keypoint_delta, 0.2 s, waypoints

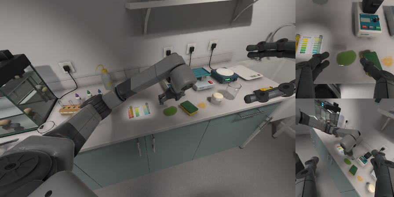R 242 146 249, -72 45 53, 40 -36 84, 126, tips 0 -75 146, 12 74 147, -12 74 147. L 96 423 481, -7 85 52, 98 -5 21, 76, tips 0 47 146, 12 -46 146, -12 -46 146. Camera 1442, -4 65 76, 100 6 0

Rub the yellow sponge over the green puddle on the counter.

R500500500500500500500499500 L569512487482499513479495491t500501500i500500500m500500500
